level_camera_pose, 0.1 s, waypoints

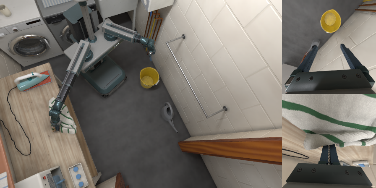R -574 1671 124, -14 87 -47, 96 0 -28, 3. L 316 1695 917, 23 97 -8, 34 0 94, 80. Camera 2547, 11 96 28, 99 -11 0
R357918281486587453596500472003 L579924479523597492534500594080

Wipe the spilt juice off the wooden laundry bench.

R356918282487588455596500473005
